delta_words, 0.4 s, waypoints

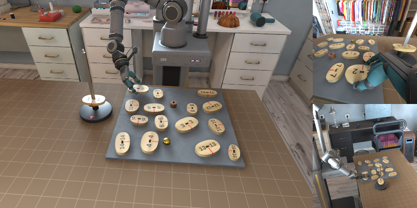R -76 511 769, 67 72 -18, -26 0 -97, 37, tips 12 6 105, 13 74 106, 5 37 58. Base. Camera 549, 1 62 79, 100 -1 0

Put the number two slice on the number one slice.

R left 34 up 101 near 36 cw 1 close 15t501517499i501483499m500500497 B500500500
